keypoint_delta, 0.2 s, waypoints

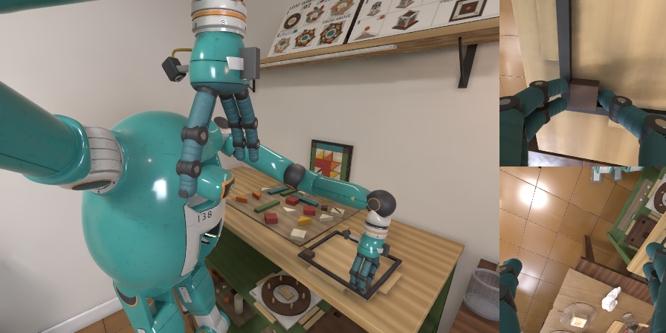R -33 83 292, 0 100 0, 39 0 92, 126, tips 0 -75 146, 12 74 147, -12 74 147. L 320 504 545, -11 99 -13, 78 16 61, 32, tips 0 25 145, 12 -24 146, -12 -24 147. Base. Camera 534, 0 28 96, 100 0 0

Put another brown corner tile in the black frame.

R500501500501499500501499500 L498500498504501504497499498t500501500i500500500m500499500 B500500500
